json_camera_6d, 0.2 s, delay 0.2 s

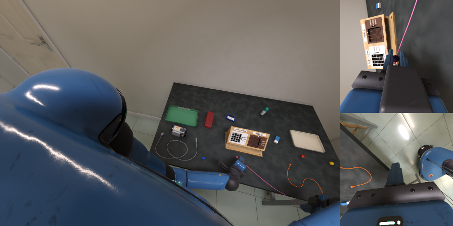R 663 470 638, 0 58 81, -69 58 -42, 0. L 420 282 776, 62 -18 76, -36 80 48, 18. Base. Camera 855, 0 -58 -81
{"right": {"position": [0.663, 0.470, 0.638], "rotation": [0.722, 0.562, -0.403, -0.692, 0.584, -0.424], "gripper": 0.000}, "left": {"position": [0.420, 0.282, 0.776], "rotation": [0.696, 0.571, -0.436, -0.359, 0.802, 0.478], "gripper": 0.018}, "base": [0.000, 0.000, 0.000]}

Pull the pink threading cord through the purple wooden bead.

{"right": {"position": [0.642, 0.403, 0.680], "rotation": [0.823, 0.462, -0.330, -0.567, 0.668, -0.481], "gripper": 0.000}, "left": {"position": [0.364, 0.251, 0.794], "rotation": [0.809, 0.469, -0.354, -0.459, 0.880, 0.118], "gripper": 0.000}, "base": [0.000, 0.000, 0.000]}
